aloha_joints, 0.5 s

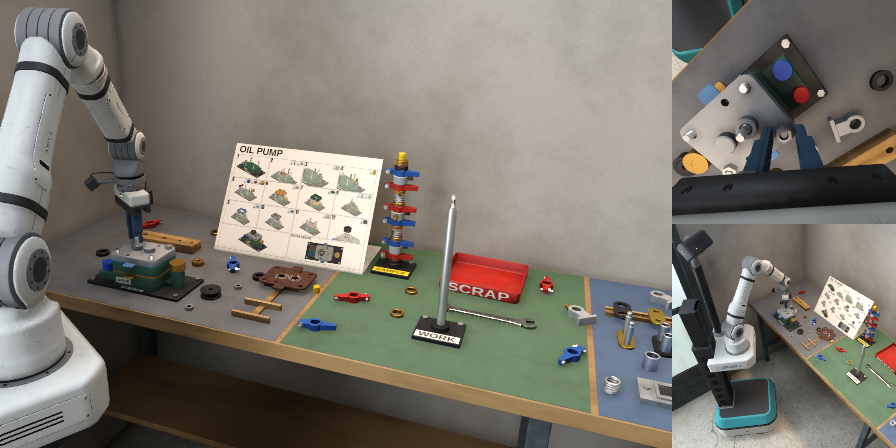R joints -46 31 107 0 42 50, 419 372 901, 0 0 -100, 7 100 0, 26. Torso joints 483. Base. Camera -112 -967 1459, 62 70 -35, 76 -65 3
[-0.801, 0.550, 1.862, 0.005, 0.726, 0.865, 0.24, 0.483, 0.000, 0.000, 0.000]

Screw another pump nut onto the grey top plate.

[-0.800, 0.549, 1.861, 0.008, 0.729, -0.320, 0.24, 0.483, 0.000, 0.000, 0.000]
